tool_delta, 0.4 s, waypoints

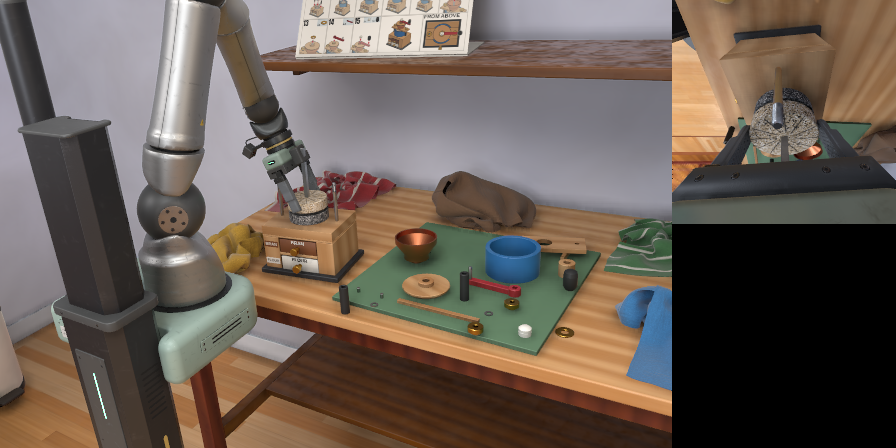R -107 489 1314, 34 93 -16, 41 0 91, 87. Base. Camera 649, -3 39 92, 100 8 0

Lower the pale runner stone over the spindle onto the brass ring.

R501500501500500500490 B500500500
